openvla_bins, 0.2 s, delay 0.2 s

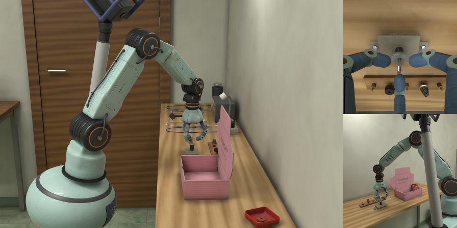R 93 118 1867, 1 96 28, 49 -24 84, 31, tips 0 -24 132, 20 12 133, -21 12 133. Base. Camera 681, 0 -96 -27

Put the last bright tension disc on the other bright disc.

151 119 140 128 128 128 57 128 128 128 128 128 128 128 128 128 128 128 128
